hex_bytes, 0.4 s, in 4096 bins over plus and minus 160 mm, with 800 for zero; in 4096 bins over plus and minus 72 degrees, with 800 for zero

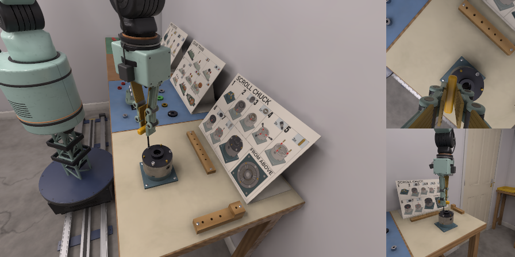R -109 370 460, 0 100 -1, 82 -1 -58, 14. Base. Camera 1419, 6 62 78, 100 -9 0

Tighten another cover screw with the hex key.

7FE805801805801BE6F04800800800
